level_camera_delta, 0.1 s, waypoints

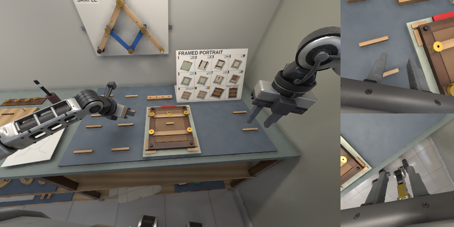R 273 296 236, 0 100 0, 94 0 -33, 39. L -201 432 397, 25 81 53, 91 0 -42, 39. Base. Head 6 48. Camera 526, 0 74 67, 100 0 0

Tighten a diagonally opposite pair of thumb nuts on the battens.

R470520510500483500500 L510490505500427500500 B500500500 E501500
